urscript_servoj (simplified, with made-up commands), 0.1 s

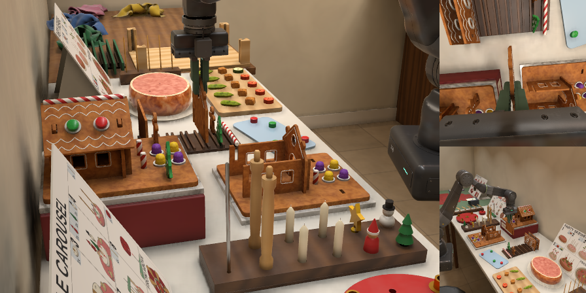R joints -16 42 64 -1 74 90, 640 97 199, 1 -1 -100, -96 -28 -1, 6. Torso joints 435. Base. Camera 562 1266 580, 3 -91 -40, -100 -3 0
servoj([-0.2803, 0.7267, 1.1213, -0.0103, 1.2858, 1.5710])
rq_move(241)
set_torso([0.435])
set_base([0.000, 0.000, 0.0000])

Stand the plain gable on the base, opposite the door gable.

servoj([-0.3618, 0.6589, 1.1941, -0.0071, 1.2856, 1.6517])
rq_move(239)
